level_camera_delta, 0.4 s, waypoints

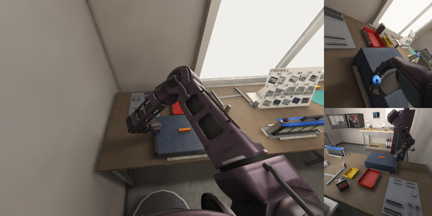R -45 568 329, 0 100 0, 81 0 59, 25, tips 13 21 104, 20 58 105, 5 58 105, -8 35 47, -18 35 43. Base. Head -12 48. Camera 670, 0 74 67, 100 0 0

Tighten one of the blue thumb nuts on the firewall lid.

R500500499500397501503t500498500i500502500m500502500r500499503l500498504 B500500500
